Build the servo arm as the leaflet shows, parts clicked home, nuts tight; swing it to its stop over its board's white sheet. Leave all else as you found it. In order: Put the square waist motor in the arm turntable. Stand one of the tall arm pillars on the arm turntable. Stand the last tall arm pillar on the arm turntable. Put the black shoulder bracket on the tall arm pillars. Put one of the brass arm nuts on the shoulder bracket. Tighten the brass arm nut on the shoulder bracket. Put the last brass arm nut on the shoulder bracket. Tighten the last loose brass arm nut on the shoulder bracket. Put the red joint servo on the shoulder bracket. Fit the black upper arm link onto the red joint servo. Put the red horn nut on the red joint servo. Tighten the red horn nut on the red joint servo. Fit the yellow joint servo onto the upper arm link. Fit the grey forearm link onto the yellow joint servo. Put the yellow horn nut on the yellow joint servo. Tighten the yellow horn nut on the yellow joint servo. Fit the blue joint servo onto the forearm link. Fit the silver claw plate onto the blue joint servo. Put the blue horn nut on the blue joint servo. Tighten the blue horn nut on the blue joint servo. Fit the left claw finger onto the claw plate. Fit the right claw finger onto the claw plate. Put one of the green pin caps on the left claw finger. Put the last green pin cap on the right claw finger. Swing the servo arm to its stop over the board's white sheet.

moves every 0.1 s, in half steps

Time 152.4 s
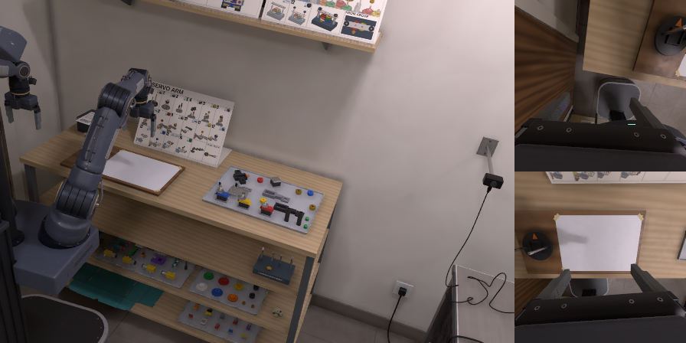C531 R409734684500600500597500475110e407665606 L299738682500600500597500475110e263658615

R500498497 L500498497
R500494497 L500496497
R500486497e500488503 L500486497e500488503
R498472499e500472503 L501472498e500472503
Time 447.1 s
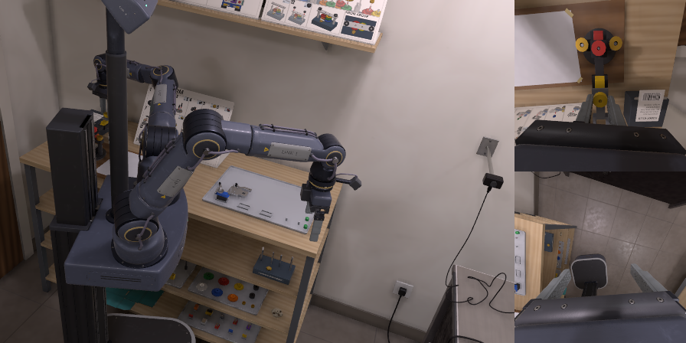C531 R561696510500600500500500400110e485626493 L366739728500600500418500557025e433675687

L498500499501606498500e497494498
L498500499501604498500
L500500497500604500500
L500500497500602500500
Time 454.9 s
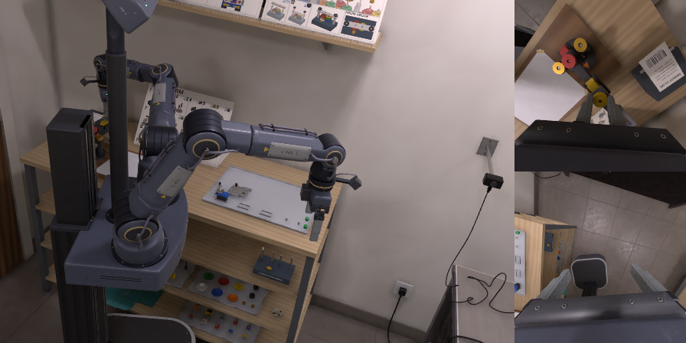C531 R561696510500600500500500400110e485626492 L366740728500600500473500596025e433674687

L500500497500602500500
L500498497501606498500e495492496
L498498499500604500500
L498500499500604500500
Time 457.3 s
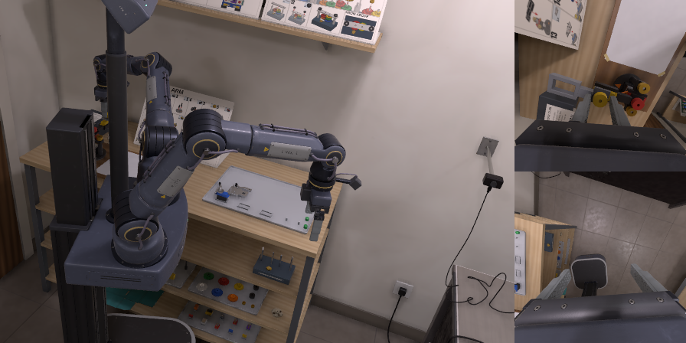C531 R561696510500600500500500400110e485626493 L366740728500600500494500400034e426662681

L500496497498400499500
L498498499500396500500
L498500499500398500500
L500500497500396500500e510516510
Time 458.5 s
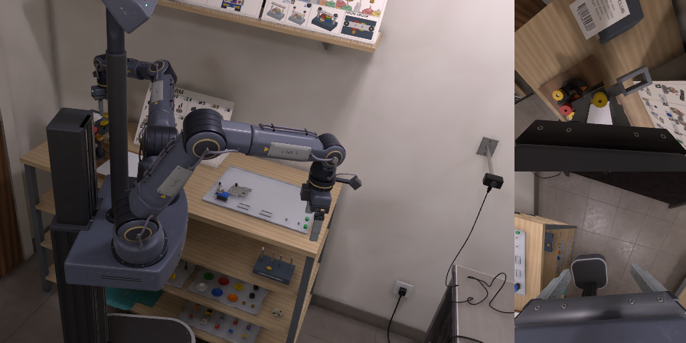C531 R561696510500600500500500400110e485626492 L366740728500600500575500566034e431670686

L498498496500394500500
L500498497500396500500e506514505
L500500497500396500500
L498500499500398500500
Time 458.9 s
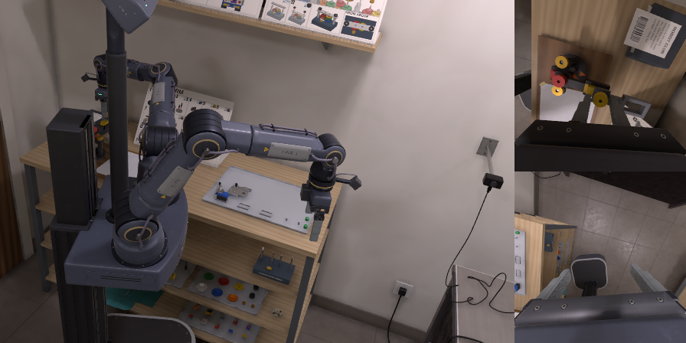C531 R561696510500600500500500400110e485626492 L366740728500600499507501600034e432673686

L498498499502396501500e504512505
L498498499502398501500
L500498497501396498500
L500498497501396498500e502512504
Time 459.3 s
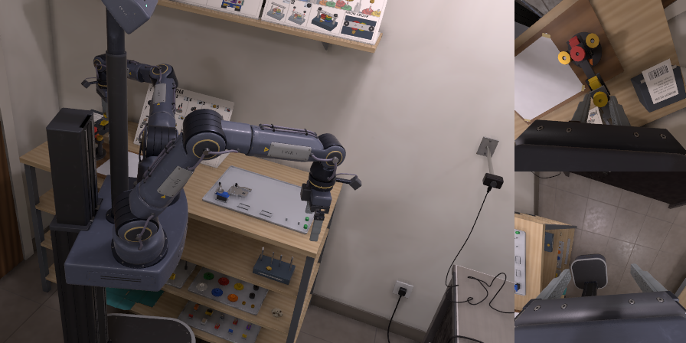C531 R561696510500600500500500400110e485626493 L366740728500600500435500576034e432675687

L497498498500394500500
L498500499500404500500
L498500499500438500500
hold
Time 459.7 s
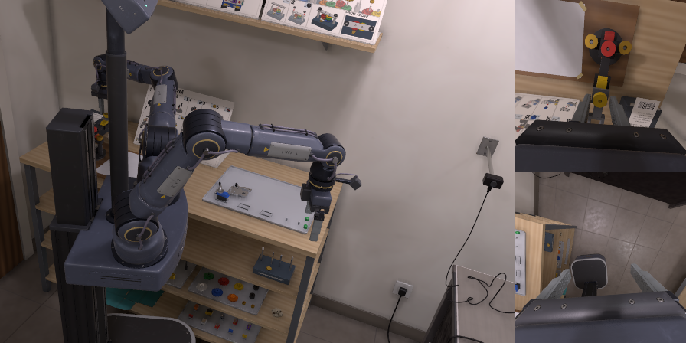C531 R561696510500600500500500400110e485626493 L366740728500600500405500530034e433677688

L500498497
L500498497500500500480
hold
hold
hold
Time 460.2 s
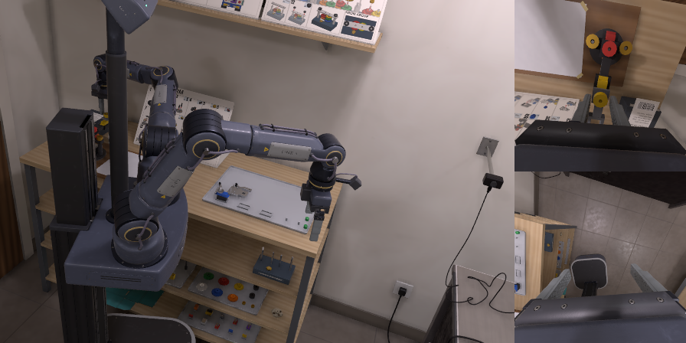C531 R561696510500600500500500400110e485626493 L366740728500600500404500528027e433676688

hold
hold
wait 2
L498498499500546500500
L498498499500592500500e498496499
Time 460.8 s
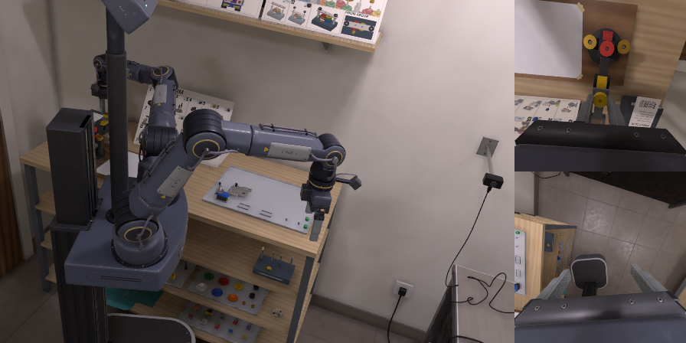C531 R561696510500600500500500400110e485626493 L366740728500600499406500533025e433676688

L498498499500606500500
L498498499500610500500
L498498499501608498500e498490496
L498498499501608498500
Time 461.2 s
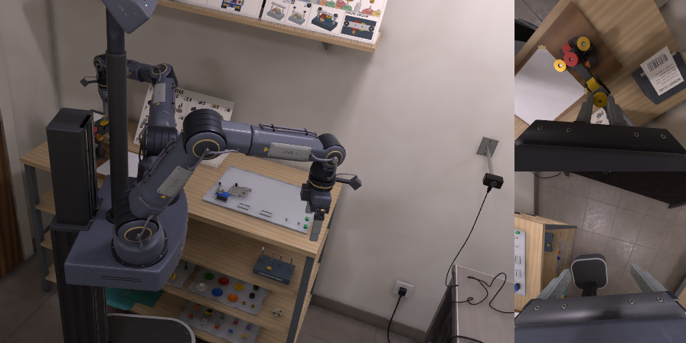C531 R561696510500600500500500400110e485626492 L366740728500600499458501591024e432674687

L500500497500610500500
L500498497502610501500e500490497
L498498499501608498500
L498500499500610500500
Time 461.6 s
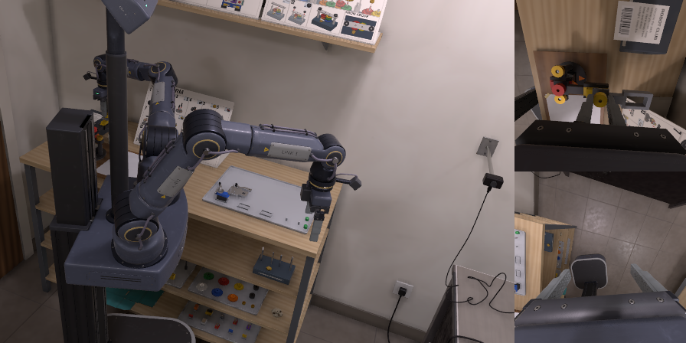C531 R561696510500600500500500400110e485626493 L366740728500600500548500588024e431672686

L498500499500612500500
L500498497500610500500e497492498
L500498497501608498500
L498500499500602500500
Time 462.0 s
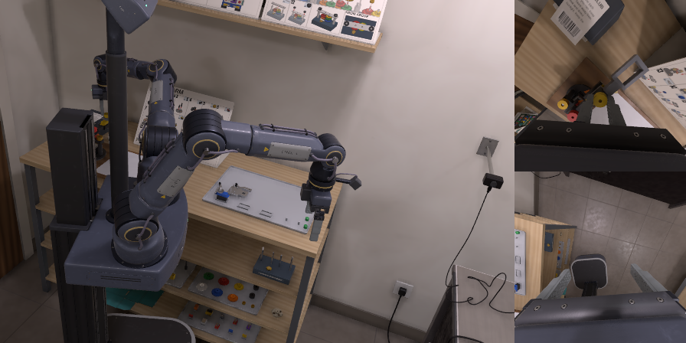C531 R561696510500600500500500400110e485626493 L366740728500600500597500524024e430669685

L498500499500564500500
hold
hold
hold
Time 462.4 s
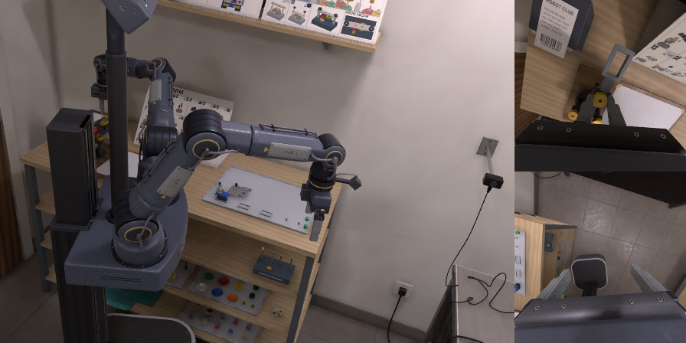C531 R561696510500600500500500400110e485626493 L366740728500600500600500496024e430668685

L500498497500510500500
L500498497500518500500
L500498497501522498500
L498498499501522498500
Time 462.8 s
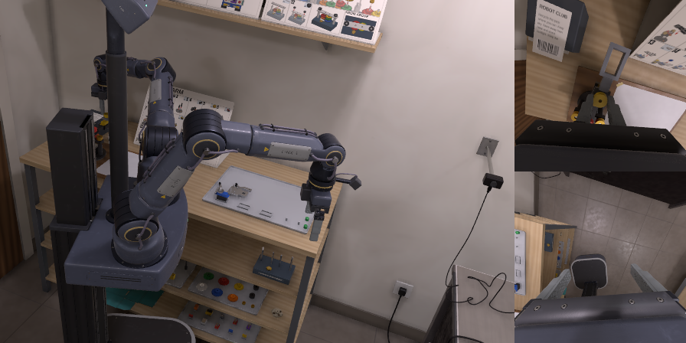C531 R561696510500600500500500400110e485626493 L366740728500600500599500485024e430667684

L498500499500522500500
L500500497500522500500
L500498497500522500500
L498498499500520500500
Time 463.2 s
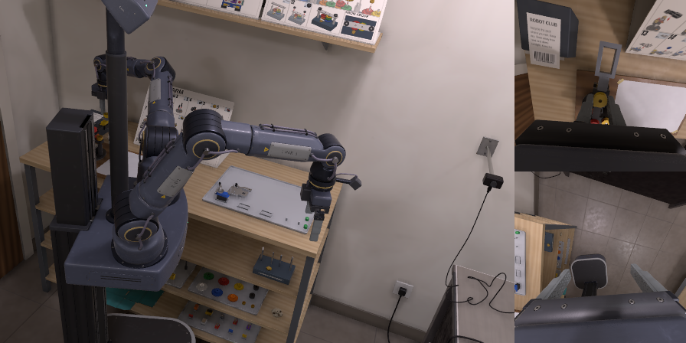C531 R561696510500600500500500400110e485626493 L366740728500600500596500470024e429667684

L498498499500522500500
L500498497500522500500e503504502
L500498497500522500500
L498500499500522500500
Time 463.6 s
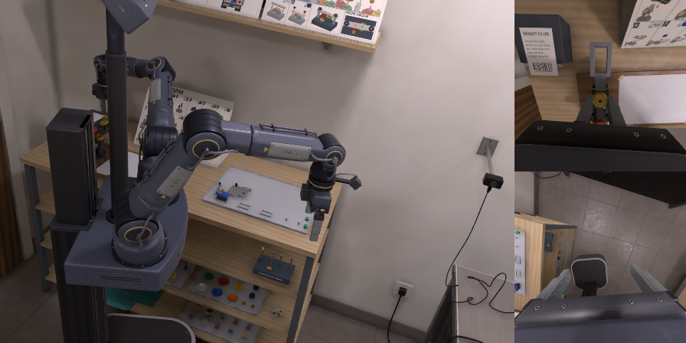C531 R561696510500600500500500400110e485626493 L366740728500600500589500455024e430667684

L498498499501522498500
L500498497500522500500
L498500499500522500500
L498498499500522500500
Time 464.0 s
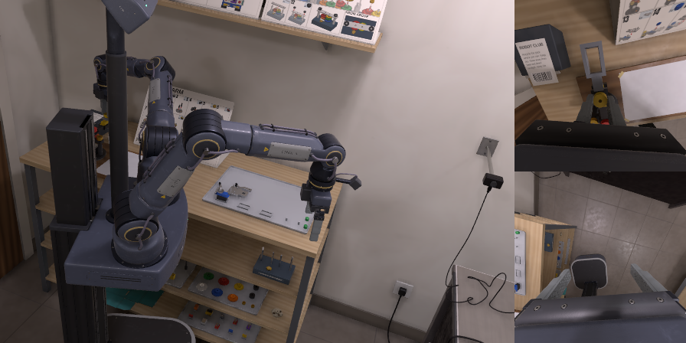C531 R561696510500600500500500400110e485626493 L366740728500600500580500439024e429666684

L498498499500522500500
L498498499500522500500
L498498499500524500500
L498498499500522500500
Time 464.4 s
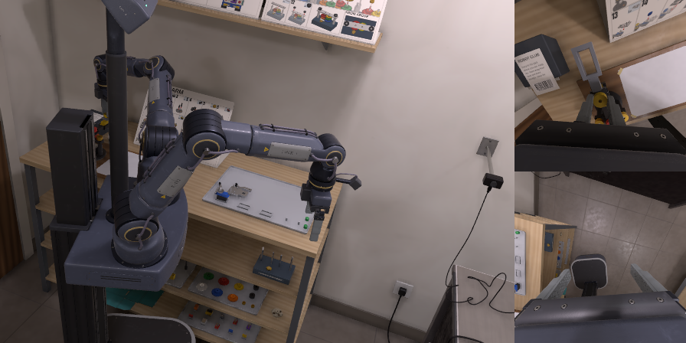C531 R561696510500600500500500400110e485626492 L366740728500600500569500428024e428666683

L498498499500518500500
L497498498500512500500
L497498498501510498500
L498498499500508500500
